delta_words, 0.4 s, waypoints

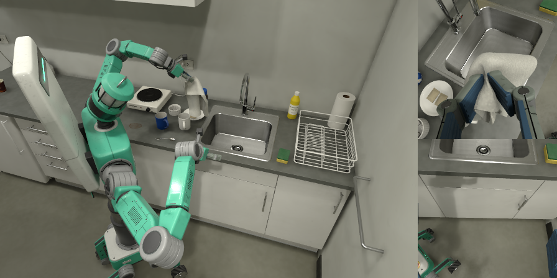R -14 814 893, 29 66 70, 89 7 -44, 116. L -96 702 1352, 68 68 26, 36 0 -93, 5. Base. Camera 1997, 0 64 77, 100 0 0

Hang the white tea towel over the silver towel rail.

R right 1 down 1 near 4 tipaway 0 L right 1 up 1 near 4 tipaway 0 close 5 B565419407
